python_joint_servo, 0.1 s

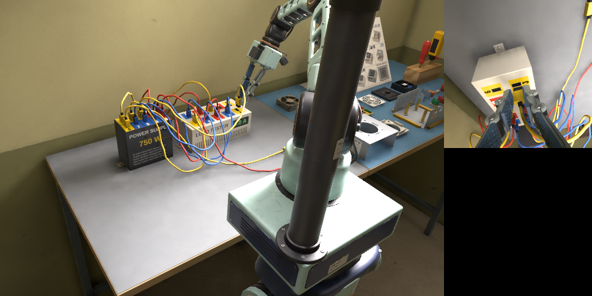R joints 48 60 26 63 4 76 -123, 561 -228 139, 1 49 -87, -100 0 -1, 20. Torso joints 439. Base. Camera -370 523 717, 67 -49 -55, -56 -82 4
arm.servo_j([0.830, 1.047, 0.445, 1.093, 0.065, 1.318, -2.142])
arm.gripper.move(0.020)
torso.move(0.439)
base.move(0.000, 0.000, 0.000)

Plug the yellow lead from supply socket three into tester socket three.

arm.servo_j([0.829, 1.048, 0.447, 1.099, 0.067, 1.308, -2.141])
arm.gripper.move(0.011)
